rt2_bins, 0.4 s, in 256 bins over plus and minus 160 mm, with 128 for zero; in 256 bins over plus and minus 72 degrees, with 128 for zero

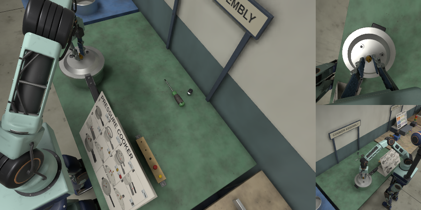R 321 476 1034, -1 0 -100, 83 55 -1, 29. Base. Camera 246 -271 1767, 32 39 -86, 86 -49 10

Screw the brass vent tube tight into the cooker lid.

0 127 128 128 129 127 217 202 128 128 128
